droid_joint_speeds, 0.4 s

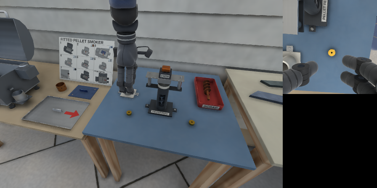R joints 133 -1 -103 109 -61 36 14, 522 238 180, 0 -1 -100, -98 -18 0, 39, tips 0 -32 176, 15 30 178, -15 30 178. Torso joints 463. Base. Camera 133 31 508, 70 28 -65, 37 -93 0

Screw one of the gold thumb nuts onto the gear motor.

[-0.26, -0.13, -0.16, 0.09, 0.13, -0.35, 0.11, 0.74, 0.000, 0.000, 0.000, 0.000, 0.000, 0.000, 0.000, 0.000, 0.000, 0.003, 0.000, 0.000, 0.000]
